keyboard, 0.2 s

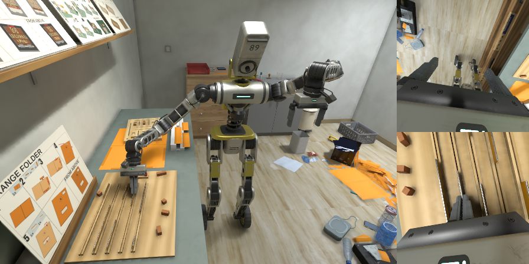R -288 725 744, 4 87 -50, -100 0 -8, 3. L 434 377 779, 0 100 0, -100 0 -8, 110. Base. Camera 1603, 1 48 88, 100 -2 0

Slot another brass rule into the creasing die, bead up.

R> r18 w2 x2
